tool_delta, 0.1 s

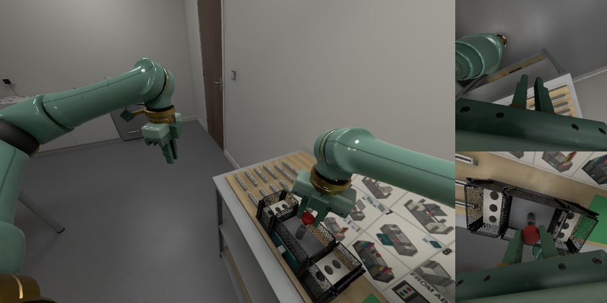R 209 360 231, -1 100 0, 79 0 -61, 28. L -167 269 368, 0 100 0, 22 0 98, 13. Base. Camera 522, 0 56 83, 100 0 0

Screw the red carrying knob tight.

R500500504499500556473 L500501500500500500500 B500500500
